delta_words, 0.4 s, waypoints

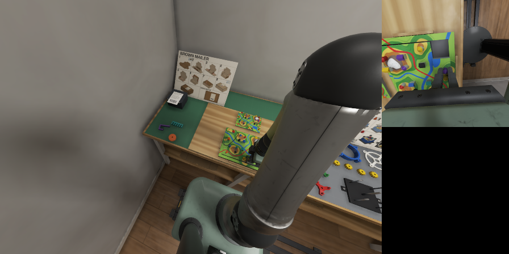R 323 661 226, 0 100 0, -37 0 -93, 12. Base. Camera 724, 0 84 55, 100 0 0

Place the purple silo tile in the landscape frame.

R left 1 down 12 away 3 close 12 B500500500
